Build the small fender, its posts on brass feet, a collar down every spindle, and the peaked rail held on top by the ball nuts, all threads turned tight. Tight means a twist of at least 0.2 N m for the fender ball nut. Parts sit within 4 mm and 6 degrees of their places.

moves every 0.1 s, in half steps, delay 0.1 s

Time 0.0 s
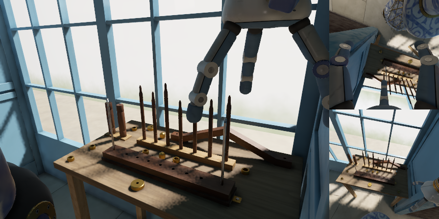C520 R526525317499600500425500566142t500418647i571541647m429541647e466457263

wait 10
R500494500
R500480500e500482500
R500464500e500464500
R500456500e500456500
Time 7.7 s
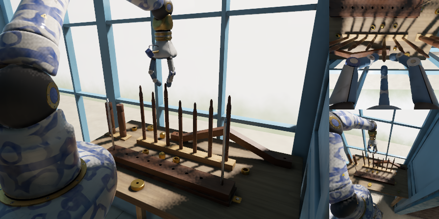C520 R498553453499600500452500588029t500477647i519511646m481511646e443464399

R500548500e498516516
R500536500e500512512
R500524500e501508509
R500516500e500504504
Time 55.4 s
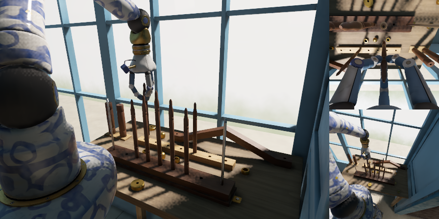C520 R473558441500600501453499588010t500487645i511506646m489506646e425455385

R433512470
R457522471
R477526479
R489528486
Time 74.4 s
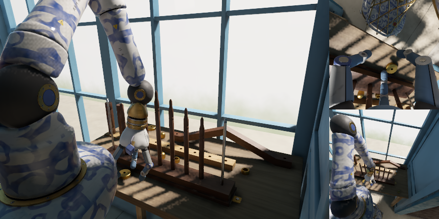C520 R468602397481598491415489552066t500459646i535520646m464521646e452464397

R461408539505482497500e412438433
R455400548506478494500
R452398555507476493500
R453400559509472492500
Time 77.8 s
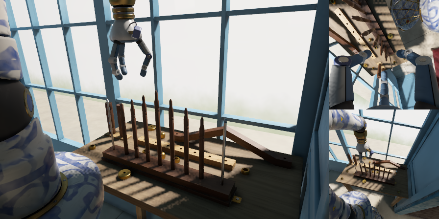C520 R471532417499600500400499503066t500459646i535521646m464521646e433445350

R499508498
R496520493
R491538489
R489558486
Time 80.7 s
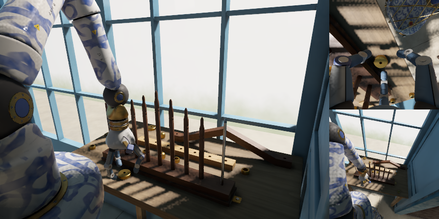C520 R459609406497600496400498503066t500459646i535521646m464521646e441469391

R487498513
R496504505
R498506501
R500506500
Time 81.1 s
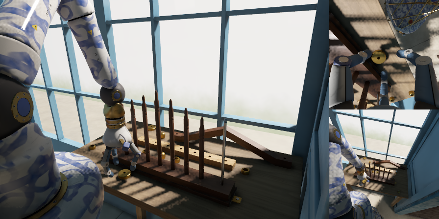C520 R457609408497600496400498503066t500459646i535521646m464521646e439470391

hold
hold
hold
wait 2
R500510500
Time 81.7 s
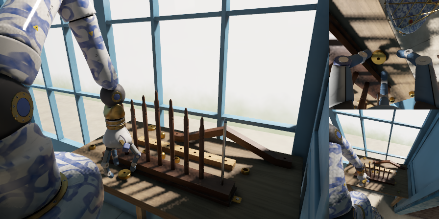C520 R457610408497600496400498503066t500459646i535521646m464521646e439470392

R500520500
R500524500
R500526500
R498520501
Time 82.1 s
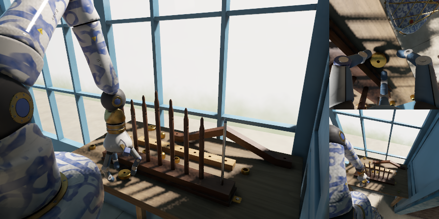C520 R457615408497600496400497503066t500459646i535521646m464521646e442474394

R500512500
hold
hold
R500500500
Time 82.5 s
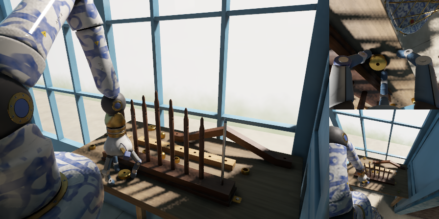C520 R457616408497600496400498503066t500459646i535521646m464521646e444475395

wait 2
Rt500510500i510506500m509494500
Rt500513500i513507500m511493500
hold
Rt500508500i506503500m505497500
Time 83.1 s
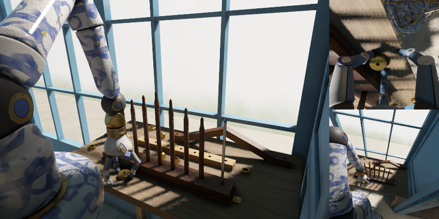C520 R457616408497600496400498503062t500468647i545526647m471517647e444475395

Rt500510499m508495499
Rt500512498m511492498
Rt500513497m513488497
Rt500512496m512484495
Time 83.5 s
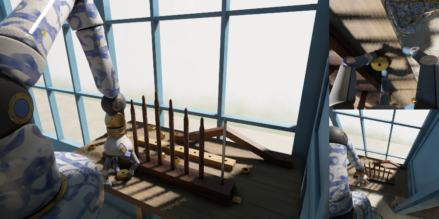C520 R457616408497600497400498503062t500472648i548528647m474519648e444475395

Rt500511495m513480493
Rt500511494m511477493
hold
hold
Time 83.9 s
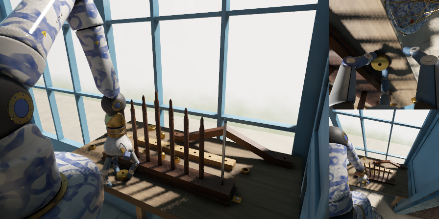C520 R457616408497600497400497503062t500470647i548528647m474517648e444475395

R500476500
R500448500
R500420500
R500400500500504500500
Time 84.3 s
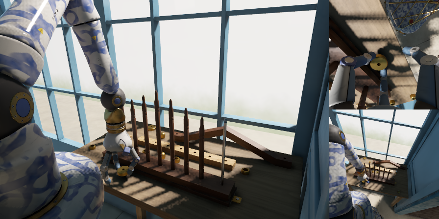C520 R457609408497600497400497503063t500469647i548528647m472515648e438467389

R498384501500524500500e433436426
R498376504499548498500
R497372507499566498500
R500372507499578498500
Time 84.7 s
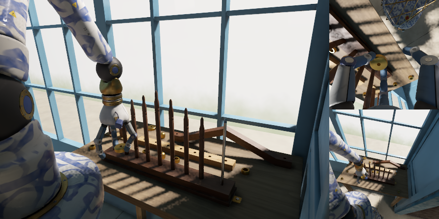C520 R457584408497600498404498527063t500469647i548528647m472515648e426454371

R507376510496586498500
R513380513496590498500e488474434
R527390516498594497500e495484451
R542402513499594498500e498492475
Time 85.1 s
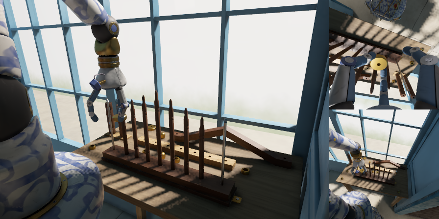C520 R459557411497600498439500579063t500469647i548528647m472515649e424447356

R563416512499594498500
R578430507498594497500
R589448497498594497500
R594462487501592497500e498520552
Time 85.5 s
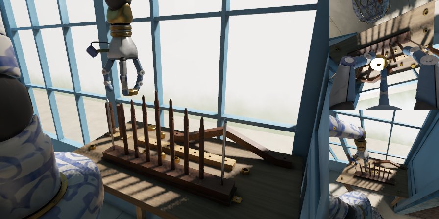C520 R473541413498600498505502600063t500470647i548528647m472515649e423449359

R597478473501592497500e504524557
R595494463501592497500e514526558
R591508449501592497500e521526555
R587516436501592497500
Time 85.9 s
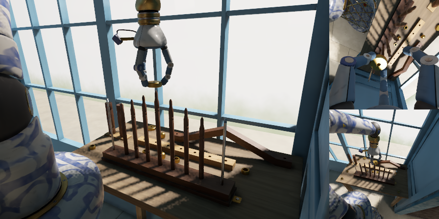C520 R494537407498600500568502573063t500470647i548528647m472515649e426454372

R588518426498590497500
R591514420499590498500
R593496419501584497500e562530536
R590478423501574497500
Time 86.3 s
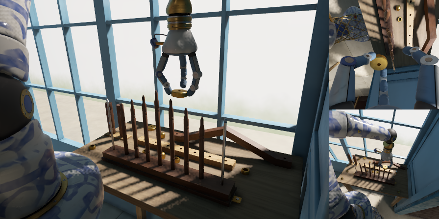C520 R514541391498600500599502513063t500470647i548528647m472515649e438460381

R581462438499560498500
R571454454499546498500
R550456470499524498500
R532466484499508498500
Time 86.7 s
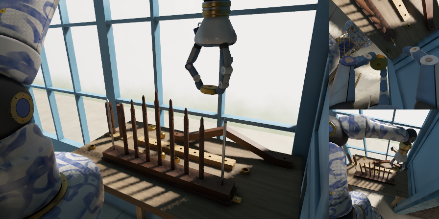C520 R531533379499600501596501472063t500470647i548528647m471515649e451463382

R516480492
hold
hold
hold
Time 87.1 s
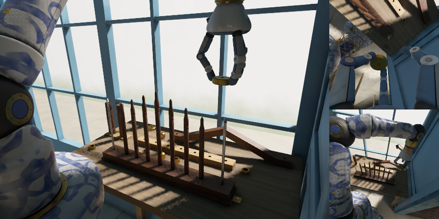C520 R534529377500600500596500471063t500470647i548528647m471515649e452463381

B503500500
B511500500
B520500500
B525500501
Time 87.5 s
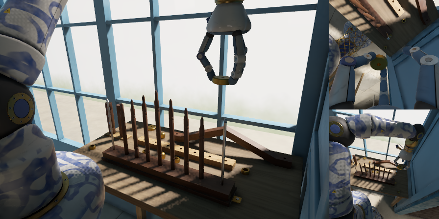C520 R535529379500600501596500471063t500470647i548528647m471515649e455463385

B524500501
B516501500
R499498498
hold
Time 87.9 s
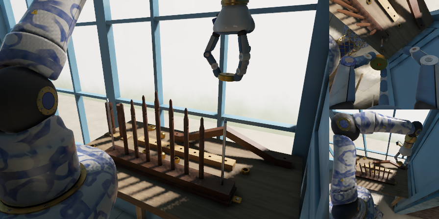C520 R540530388500600500596500471063t500470647i548528647m472515649e458463391

hold
hold
hold
hold
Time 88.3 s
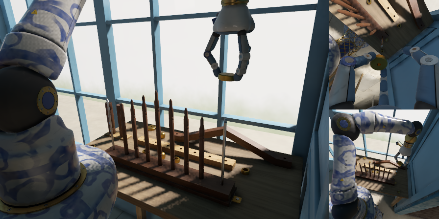C520 R539529387500600500596500471063t500470647i548528647m471515649e458463391

hold
hold
R500504500
R500512500
R500526500
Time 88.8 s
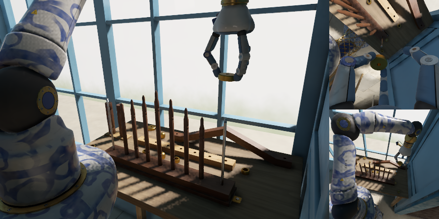C520 R539530387500600500596500471063t500470647i548528647m471515649e458463391

R501540502502500499500
R503558501503500498500
R501568502502500496500
R500566500502500496500e505516518
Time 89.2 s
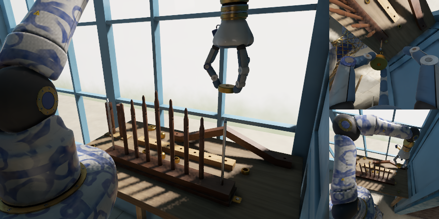C520 R540541387501600502596500471063t500470647i548528647m471515649e459465393

R498556501
R500540500
R498524501
R497510499
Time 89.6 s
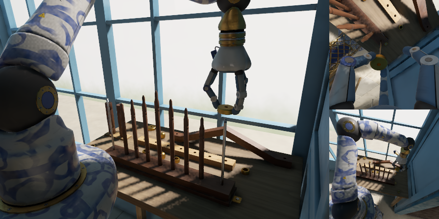C520 R540552387502600502596499471063t500470647i548528647m471515649e460468396

hold
hold
hold
hold
R500502500500500496500
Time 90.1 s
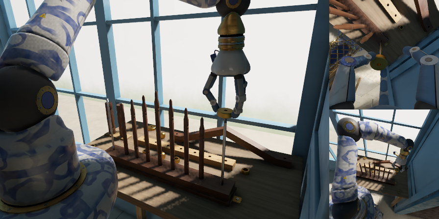C520 R539553387502600503596499471063t500470647i548528647m471515649e460468396

R501506502497500492500
R499506503495500492500
R498508501497500495500
R498510501
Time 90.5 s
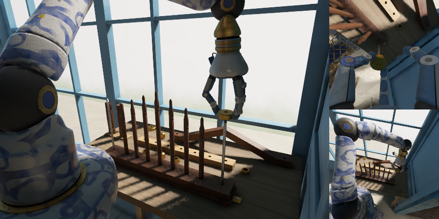C520 R540555388507600500595493471063t500470647i548528647m471515649e458468397

R500510500
R500510500
R499510498
R499510498
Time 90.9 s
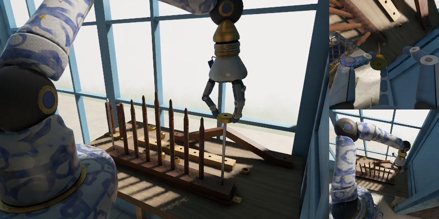C520 R539557388507600500595493471063t500470647i548528647m471515649e458469398

R500510500
R500506500
hold
R500498500
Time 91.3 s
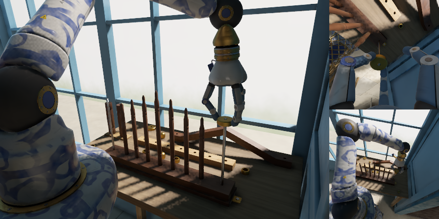C520 R539559388507600500595493471063t500470647i548528647m471515649e459469398

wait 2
R501502502496500505500
R501508502490500511500
R504514502483500518500
R504516502477500524500
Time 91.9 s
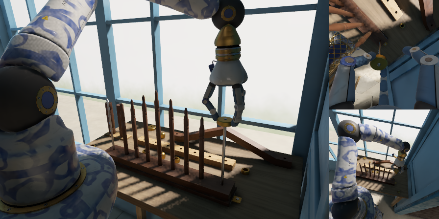C520 R540560388502600496596497471063t500470647i548528647m471515649e462474401

R505516504474500529500e551564527
R505518504471500533500e558574524
R505520504470500534500
R504522502470500534500
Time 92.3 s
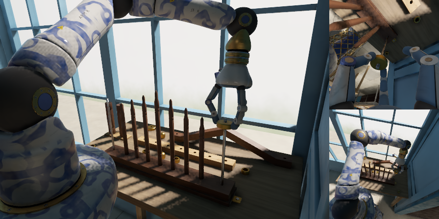C520 R540564388480595475595513471063t500470646i548528647m471515649e475489405

R503530501475500528500
R501540502483500518500
R501554502492500510500
R500570500498500504500
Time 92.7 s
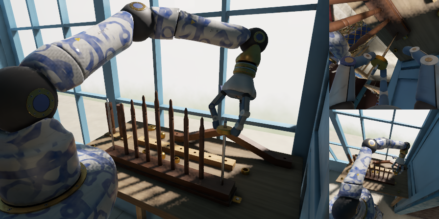C520 R540571388464584460591524468063t500470646i548528647m471514649e484501406

R500586500
R500596500e511554510
R501598502e510558508
R501594502e512556504
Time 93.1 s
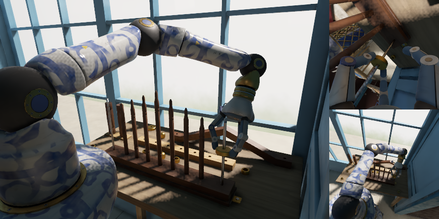C520 R540590388463584460591525467063t500469646i548528647m471514649e487512407

R500580500
R500562500
R500544500
R501530502
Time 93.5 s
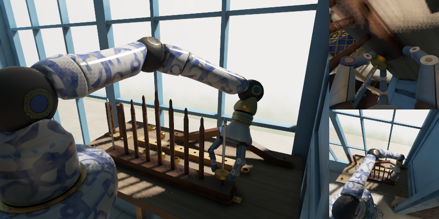C520 R540606388463584460591525467063t500470646i548528647m471514649e489520407

R501516502
hold
R500500500
hold
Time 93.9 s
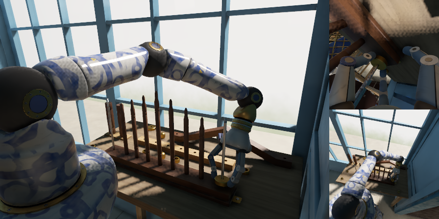C520 R540609388463584460591525467063t500469646i548528647m470514649e489522407

Rt500498500m498501500
Rt500496500m497502500
Rt500496500m496502500
R500500500
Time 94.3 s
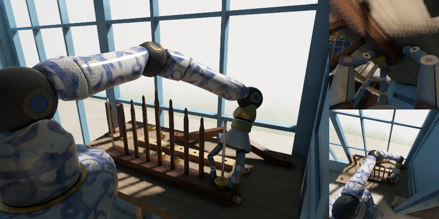C520 R540609388463584460591525467068t500466646i548528647m468516649e489522407

Rm500501499
Rm502501498
hold
Rm501501499
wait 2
R505488504
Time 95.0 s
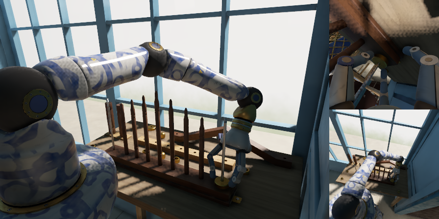C520 R540609388463584460591525467068t500465646i548528647m469517647e489522407

R509478511
R510474512
R508476516t500499500
R496482531503498501500
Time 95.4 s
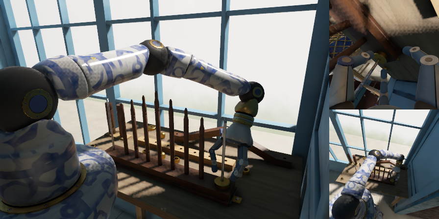C520 R542604391463584460591525467069t500465646i548528647m469517647e490520406

R483488551506496498500
R468486576513494499500
R461482594518490498500e455476527
R456478605524486496500
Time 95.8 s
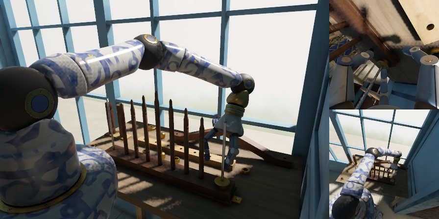C520 R536601406466588466593526474069t500464647i548528647m469517647e483516410

R448478607528484496500
R440478606530482495500
R434480604532480494500e429450520
R431488604532480491500e428456518
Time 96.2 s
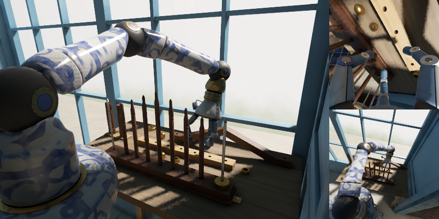C520 R523597430473595482596526493069t500464647i548528647m469517647e470505415

R432498601534478490500e431458511
R433506603534476490500e436468508
R434510604535476487500e441476507
R437514605533478486500e445484507
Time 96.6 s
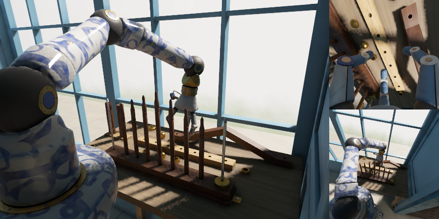C520 R509598453483599502597517515069t500464647i548528647m469517647e455499417

R437516605531478485500e449492506
R440516606530478483500e455500508
R441518607530478483500e458508508
R441518607527480483500
